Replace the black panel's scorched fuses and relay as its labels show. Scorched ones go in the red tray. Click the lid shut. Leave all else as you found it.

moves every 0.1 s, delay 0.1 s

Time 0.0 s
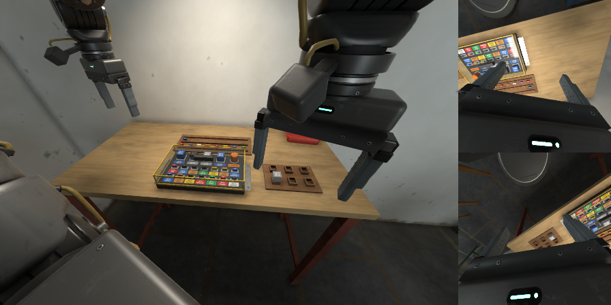C537 R526542293500600500413500549110e573470243 L423543359500600500413500549110e402478299 E530537

hold
R500499500 L500499500
R500496500e500496500 L500496500e500496500
R500491500e500491500 L500491500e500491500
R500486499e501485500 L500486499e499486500
R500482499e501482501 L500482499e499482500
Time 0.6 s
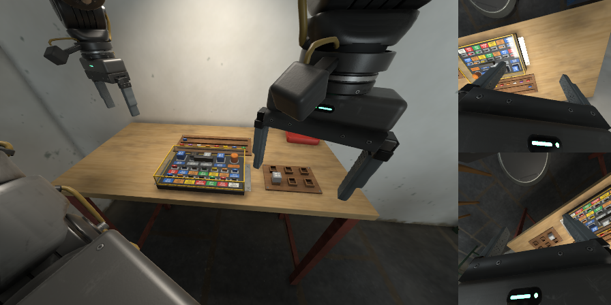C537 R526542293500600500413500549110e572470243 L423542359500600500413500549110e402478299 E530537

R501478500e500478500 L500478499e500478500
R500474500e499476499 L500474500e502475500
R500471500e497475497 L501471500e504474499
R500473499e498476498 L501473500e503475499
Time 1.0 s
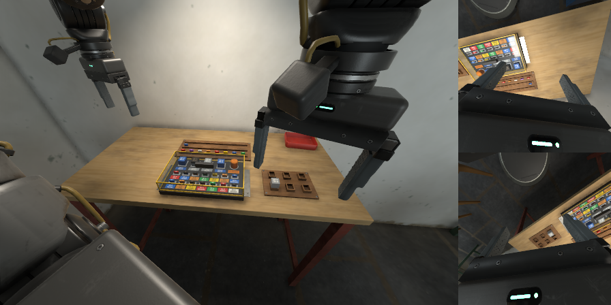C537 R526542293500600500413500549110e572470243 L423542359500600500413500549110e402478299 E530537

R501475500e499476498 L500474500e502476499
R501477500e500477500 L500476500e500477500
R500478500e501477501 L500478500e499478500
R500478500e501478501 L500479500e499478500
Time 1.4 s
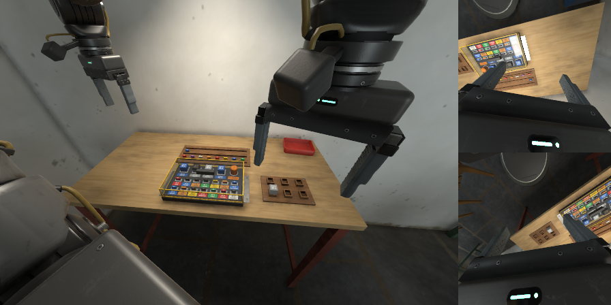C537 R526540293500600500413500549110e572470242 L423541359500600500413500549110e403477299 E530537

R500477500e500477500 L500477500e500477500
R500477500e500477500 L500476500e500477500
R500477500e500477500 L500476499e500477500
R500477500e500477500 L500477500e500477500
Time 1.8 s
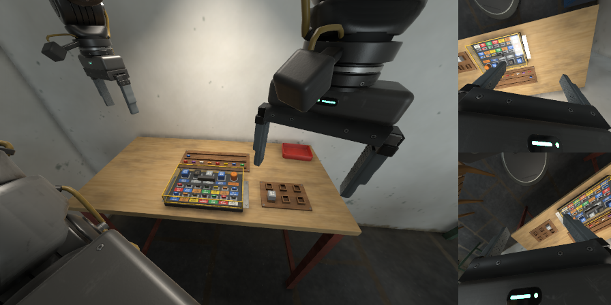C537 R526541293500600500413500549110e572470242 L423541359500600500413500549110e403477299 E530537

R500476500e500477499 L500476500e501476500
R500477500e500477500 L500478500e500477500
R500478500e501477501 L500478499e499478500
R500478499e501477500 L500477499e499477500
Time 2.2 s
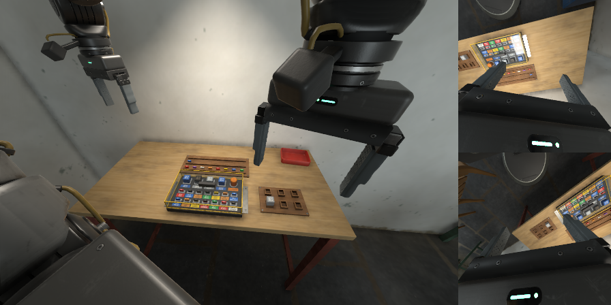C537 R526540293500600500413500549110e572470242 L423541359500600500413500549110e403477299 E530537

R500476499e500476499 L500475500e501476500
R501477500e500477500 L500477500e500477500
R501477500e500477500 L501477500e500477500
R500478500e500478501 L501478500e499478500
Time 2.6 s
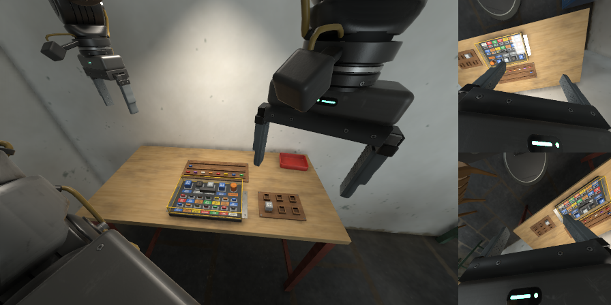C537 R526541293500600500413500549110e572468242 L423541359500600500413500549110e403476299 E530537

R500477500e500477500 L500477500e500478500
R500478500e501478501 L500478500e499478500
R500478500e501477500 L500478500e499477500
R500477499e500476500 L500477500e500476500
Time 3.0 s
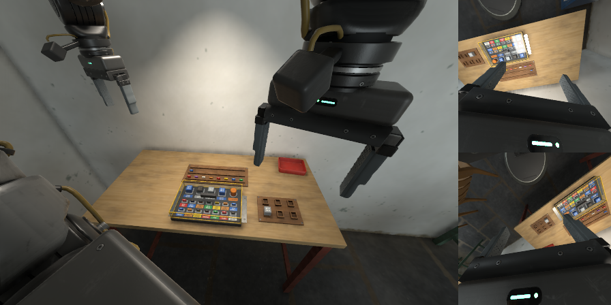C537 R526541293500600500413500549110e572470242 L423541359500600500413500549110e403477299 E530537

R500476499e500476500 L500476499e500477500
R500477499e500477500 L500476499e500477500
R500477500e501477501 L501477500e499478500
R501481500e502478502 L500481500e497479501
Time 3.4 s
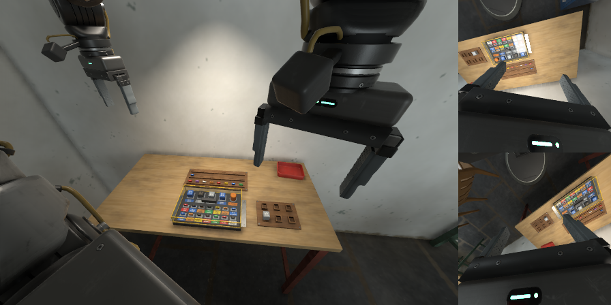C537 R526541293500600500413500549110e572470242 L423541359500600500413500549110e403477299 E530537

R500485500e503481503 L500485500e496482502
R500489500e502486502 L500489500e497487501
R500494500e501493501 L500494500e499494500
hold
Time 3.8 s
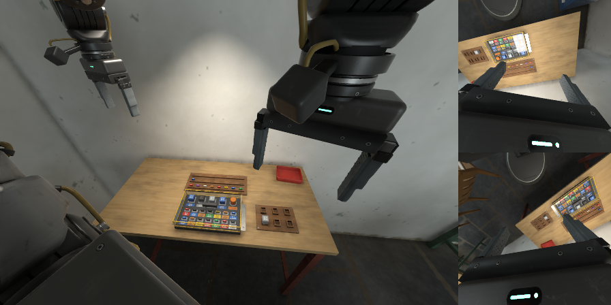C537 R526543293500600500413500549110e573470243 L423543359500600500413500549110e402478299 E530537

hold
hold
B501500502
B502500510
B505500522
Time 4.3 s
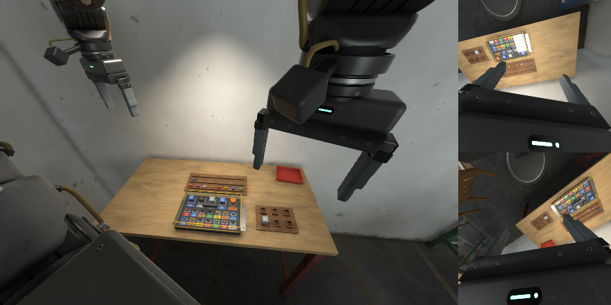C537 R526542293500600500413500549110e573470243 L423543359500600500413500549110e402478299 E530537

B508500534
B511500544
L498500501 B513501554
R499500501 B514501562
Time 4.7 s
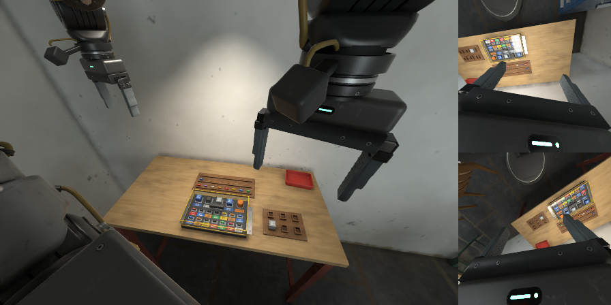C537 R526542293500600500413500549110e572470244 L423543359500600500413500549110e401478300 E530537

L499500499 B516501569
B518501575
R499499499 B519501581
L499500500 B519502582
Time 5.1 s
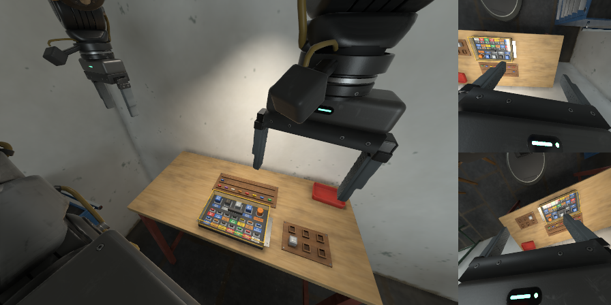C537 R526542293500600500413500549110e572470247 L422543358500600500413500549110e399478297 E530537

B520502584
B520502581
B519502578
B518501574
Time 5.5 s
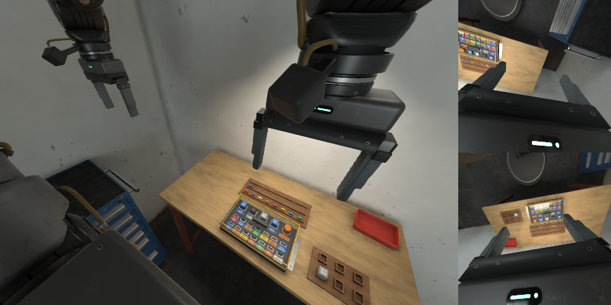C537 R525542293500600500413500549110e572470246 L422543358500600500413500549110e399478297 E530537

L501499499 B516501569
B515501564
B513501556
B511501545
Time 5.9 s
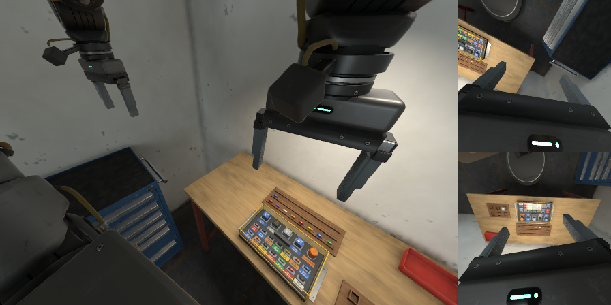C537 R525542293500600500413500549110e572470243 L422543358500600500413500549110e401478299 E530537

L501499500 B508501534
B505501523
L502499499 B502501512
R502499498 L503499499
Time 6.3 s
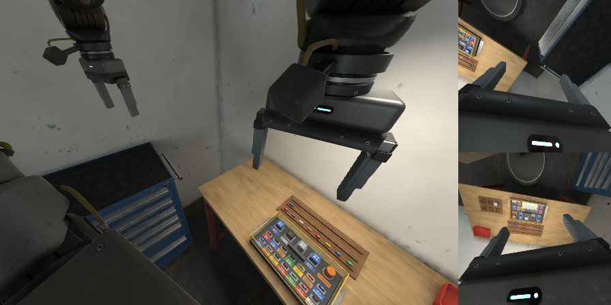C537 R525542293500600500413500549110e573470243 L422543359500600500413500549110e402478298 E530537

L502499499
hold
hold
hold
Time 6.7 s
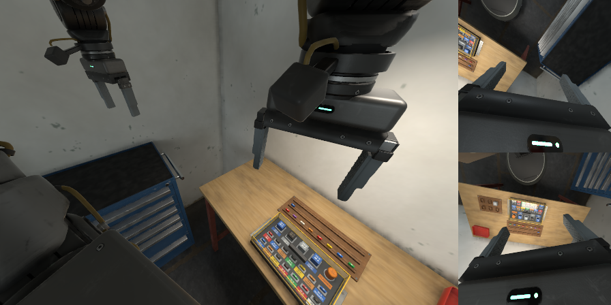C537 R526542293500600500413500549110e572470243 L423542359500600500413500549110e402478299 E530537

B500500500 E496502
E477510
E446523
E410538
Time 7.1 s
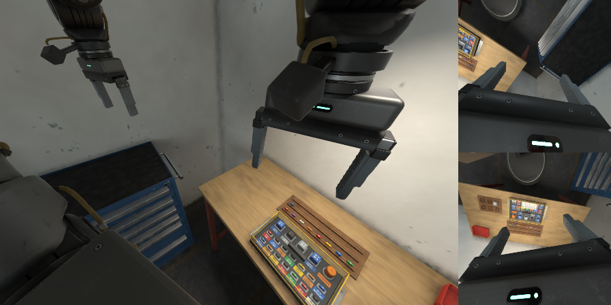C537 R524542293500600500412500548110e572470244 L420542357500600500412500548110e401478297 E529538

E384549
E373554
E380551
E405540
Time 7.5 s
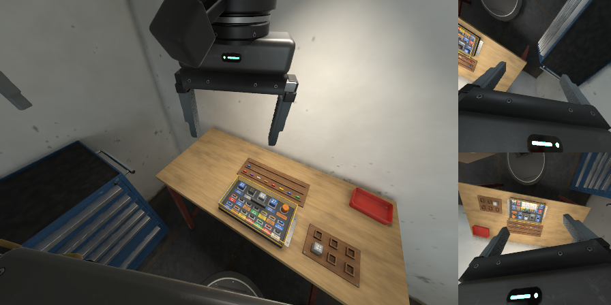C547 R497539300500600500400500509110e561467274 L376539316500600500400500509110e382475254 E505548

E441525
hold
hold
hold
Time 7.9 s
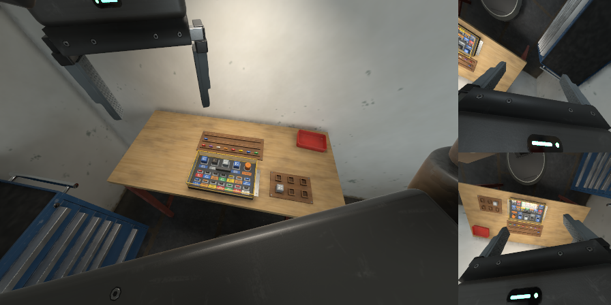C555 R476537297500600500403500476110e544465293 L356537274500600500403500476110e382473217 E487556

hold
hold
hold
R506507503500504500460
R512516507500508500460
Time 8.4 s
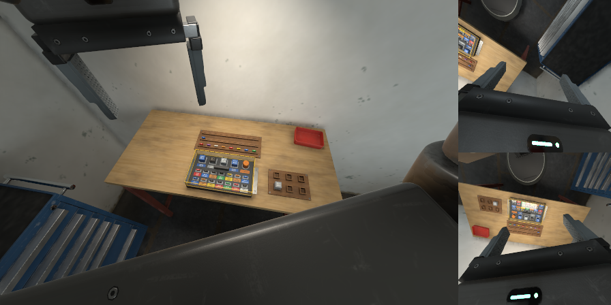C555 R476537297500600500403500475110e544464293 L356537273500600500403500475110e382472215 E486556

R521527512500513500460
R527534516500517500460
R531538518500520500465
R531540518500521500500
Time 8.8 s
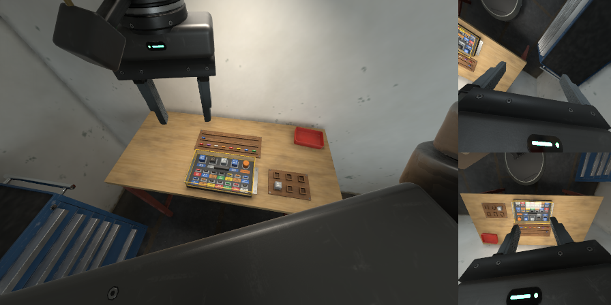C555 R484548301500600500400500494054e549468303 L356537273500600500403500475110e382472215 E486556

R531540517500521500500
R530540516500521500500
R531540517500521500500
R531540517500521500500e520521524
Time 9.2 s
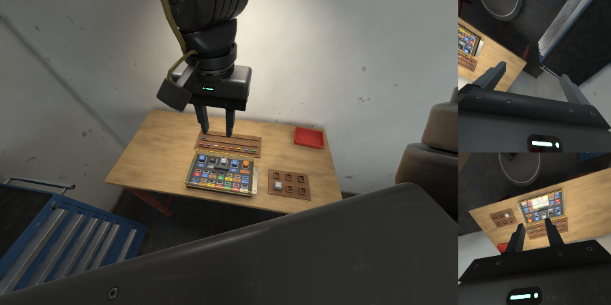C555 R496564308500600500403500523040e557476316 L356537273500600500403500475110e382472215 E486556

R531540518500521500500e520521522
R531540518500520500500
R531540517500520500500
R531540517500520500500
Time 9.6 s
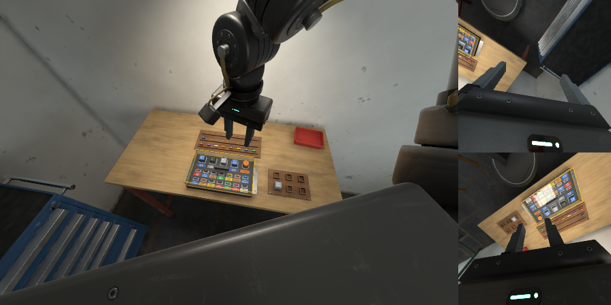C555 R509582316500600500415500552040e567488328 L356537273500600500403500475110e382472215 E486556

R531540517500521500500
R531540517500521500500e520528517
R531540517501521500500
R531540518501521500500
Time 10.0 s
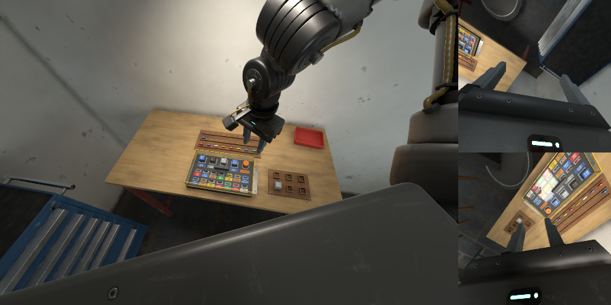C555 R520596322500600499430500572040e573497334 L356537273500600500403500475110e382472215 E486556

R531540517500521499500
R530540518500521500500
R530540518500520500500
R531541518501521500500e526533506
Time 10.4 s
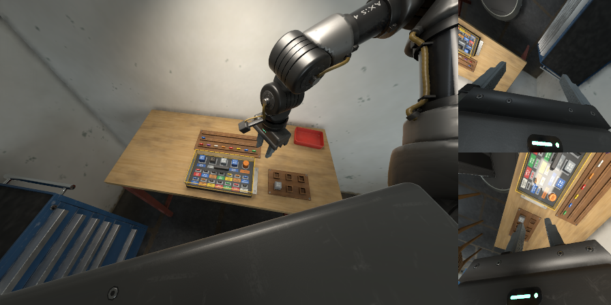C555 R532611329500600500453500588040e583510340 L356537273500600500403500475110e382472215 E486556

R532540517501521500500
R530539517501521500500
R531540517500521500500e533544500
R530540517500520500500e532544497
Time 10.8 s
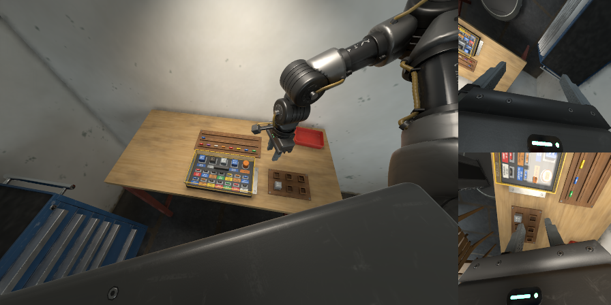C555 R544627336500600500480500598040e594524342 L356537273500600500403500475110e382472215 E486556

R531540517500520500500e530540494
R529538517501519500500e529538491
R524530513501516500500e523533491
R518523509500512500500e516522493
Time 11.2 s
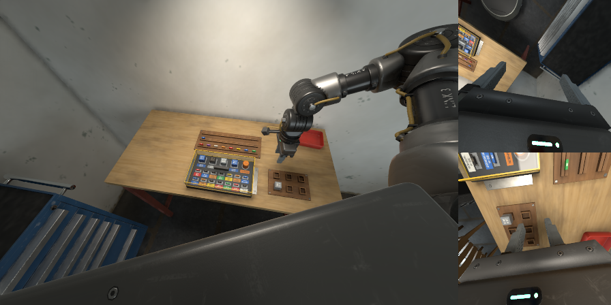C555 R556644343500600500510500600040e608543339 L356537273500600500403500475110e382472215 E486556

R509511505500507500500e505510497
hold
R499500500
hold
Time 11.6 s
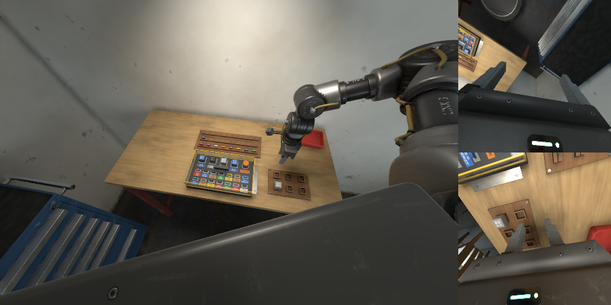C555 R559647345500600500516500599040e610546338 L356537273500600500403500475110e382472215 E486556

hold
hold
L500500499
L498501497501500500500
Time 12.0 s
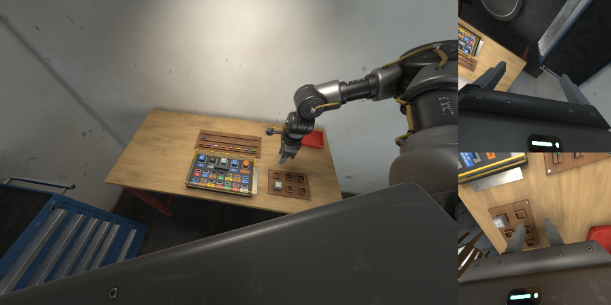C555 R559647345500600500516500599040e610546338 L356537273500600500403500475110e382472215 E486556

L495503495503501499500
L493504493504501499500
L491506491505502499500
L490507490505502498500
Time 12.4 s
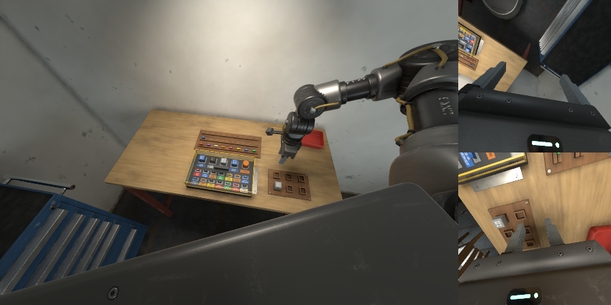C555 R559647345500600500516500599040e610546338 L353538270501600505403502477110e379475210 E486556

L490509490506503498500
L490512490507503498500
L489515491509504498500
L490517492510505497500
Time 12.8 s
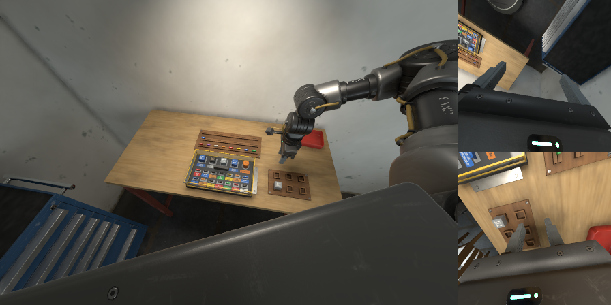C555 R559647345500600500516500599040e610546338 L350542267504599512402506481110e375480203 E486556

L490519494510506497500
L492522498511507497500
L494525503512508498500
L498526509513509498500
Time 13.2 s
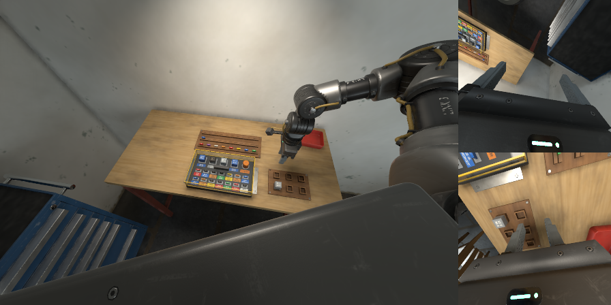C555 R559647345500600500516500599040e610546338 L346550265510596526401513490110e368492193 E486556

L501525514514510498500
L505525521515512499500
L510525528516513499500e476554497
L519530536514514496500e473558508
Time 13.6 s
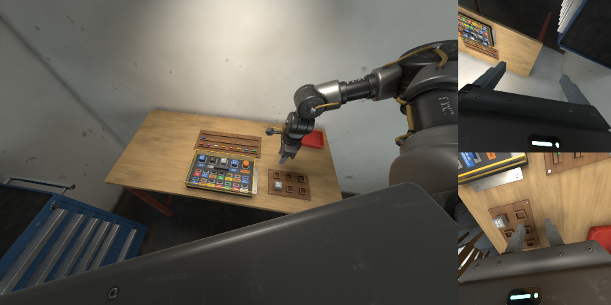C555 R559647345500600500516500599040e610546338 L348561273518588545402515511110e357516185 E486556

L529536543511513491500e472559523
L541541548507513487500e473558536
L550538551505514486500e476554544
L560532552505516487500e480549552
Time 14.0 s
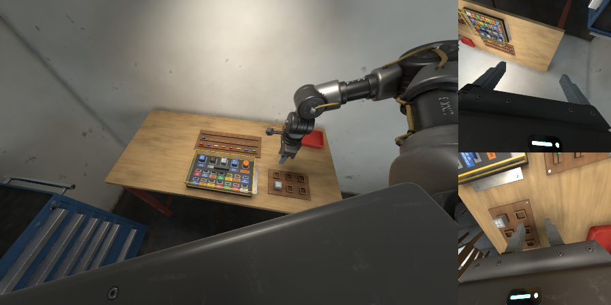C555 R559647345500600500516500599040e611546338 L360574289536579550407525528110e349533193 E486556

L568524551505517490500e486545558
L576517549505519491500e490538565
L582512546504521493500e496528572
L585506540504522495500e502520575
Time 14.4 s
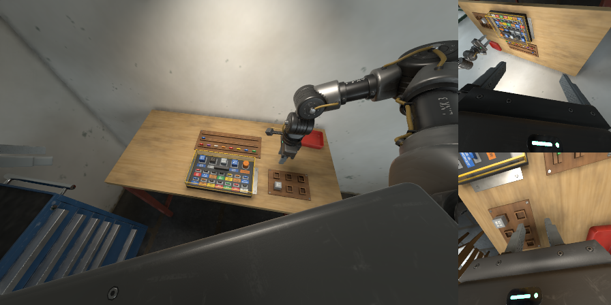C555 R559647345500600500516500599040e610546338 L391584311560568541424535554110e342554223 E486556

L589501533504522498500e508511577
L592498525504523499500e514503578
L590496516503523502500e521494577
L587496508503523504500e526485575
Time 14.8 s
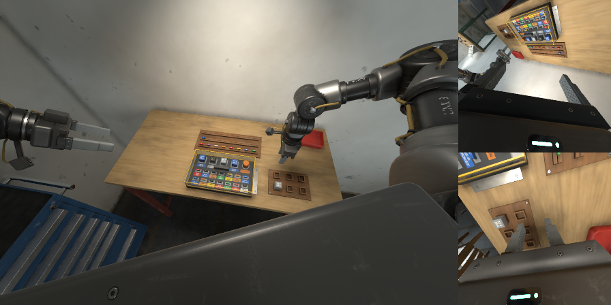C555 R559647345500600500516500599040e610546338 L422584321571566526442533574110e345557246 E486556

L584496500503522506500e531477571
L578499493504522508500e536472565
L570501487504521510500e542469560
L563505482504520512500e545465555
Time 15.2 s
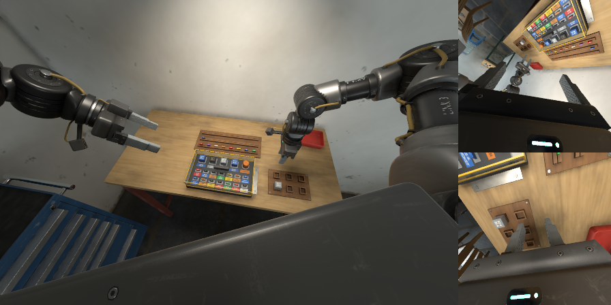C555 R559647345500600500516500599040e610546338 L454584321569572507464525590110e356549274 E486556

L555508479504518513500e547460547
R500500500 L546511477504517514500e550459540
L538513476504516515500e551459534
L529516477504515515500e551458526
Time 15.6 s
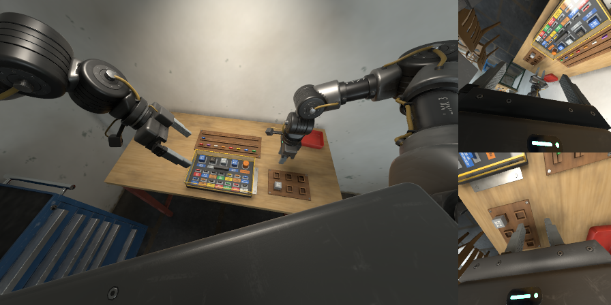C555 R559647345500600500516500599040e610546338 L474587313555583496484516597110e375534294 E486556

L521517479504514515500e551459520
L514517481504512515500e549463515
L508517483504510515500e548466511
L504517485505509515500e547468507
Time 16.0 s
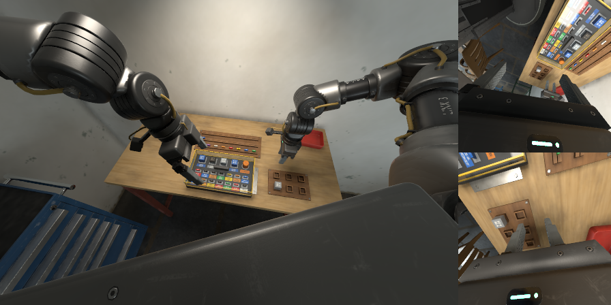C555 R559647345500600500516500599040e610546338 L482594305535593492500509600110e395519303 E486556

L499516488505508514500e543472503
L497515490504507513500e540475501
L495513493504506512500e536479500
L493511495503505511500e531482499
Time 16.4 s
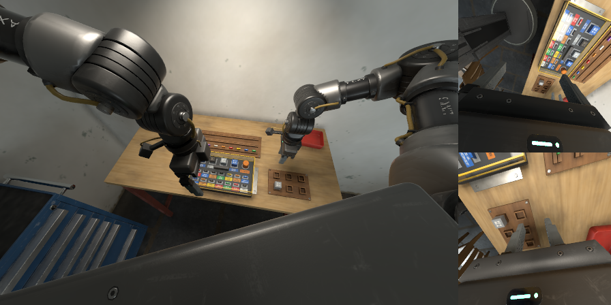C555 R559647345500600500516500599040e610546338 L482601300514599496510503599110e416505305 E486556

L492509496503504509500e528485497
L493507497503503508500e523487497
L494505498503503506500e520490497
L495504499502502505500e514493498
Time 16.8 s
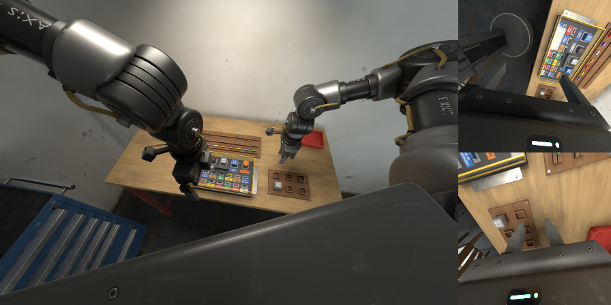C555 R559647345500600500516500599040e610546338 L480604299504600499514501599110e424501304 E486556

L497502499501501503500e509495498
hold
L499500500
hold
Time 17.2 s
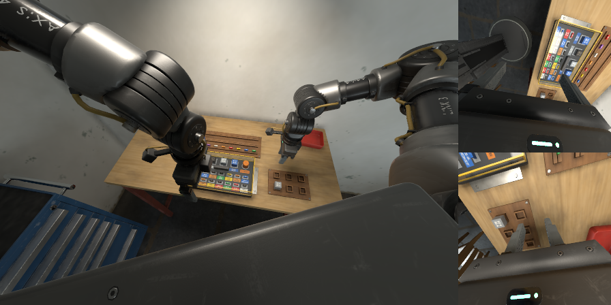C555 R559647345500600500516500599040e610546338 L479605299500600500515500599110e428499303 E486556

hold
hold
L502507506500500500460
L505515513500500500460
L509527524500500500460
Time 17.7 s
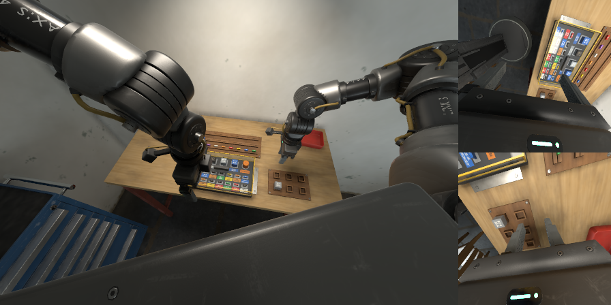C555 R559647345500600500516500599040e610546338 L479605300500600500515500599110e428500304 E486556

L512534531500500500460
L513540537500500500460
L513541537500500500463e519534515
L513541537e520534513
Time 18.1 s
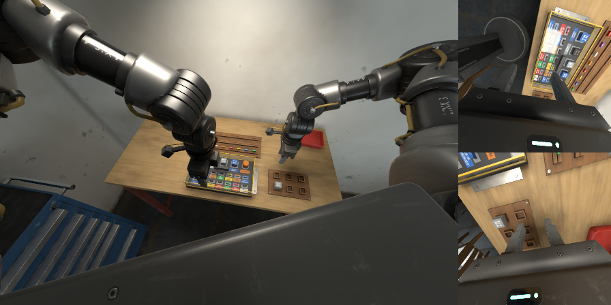C555 R559647345500600500516500599040e610546338 L483618311500600499515501599063e433512310 E486556

L514541537
L514541537e516544512
L513539535e514545510
L510533528501500500500e508544508
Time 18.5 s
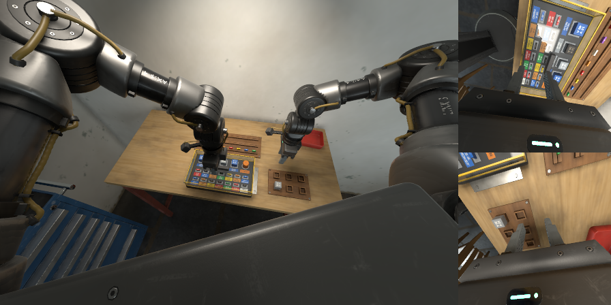C555 R559647345500600500516500599040e610546338 L488634325500600499515501599040e440526316 E486556

L508528521e508537505
L504525512e505530503
L502524506e502528502
L501523502e499528502
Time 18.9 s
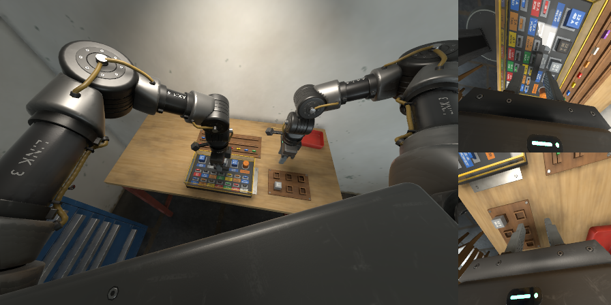C555 R559647345500600500516500599040e610546338 L491647334500600499515501599040e443544318 E486556

L501521500e500523501
L500513500e501512500
Le500506500
hold
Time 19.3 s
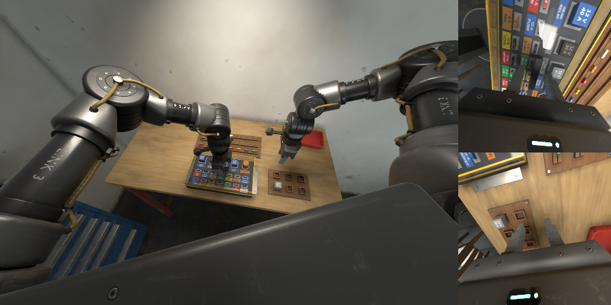C555 R559647345500600500516500599040e610546338 L492654335500600500515500599040e443550318 E486556

hold
hold
L499500500500500500460
hold
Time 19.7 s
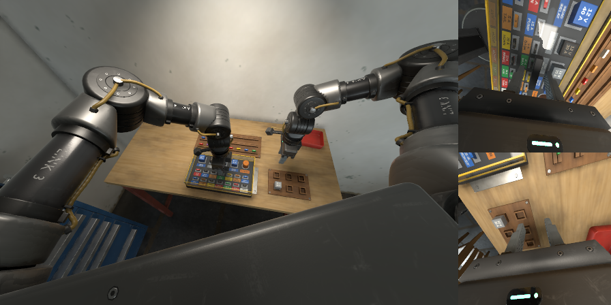C555 R559647345500600500516500599040e610546338 L492654335500600500515500599040e443550318 E486556

hold
hold
hold
hold
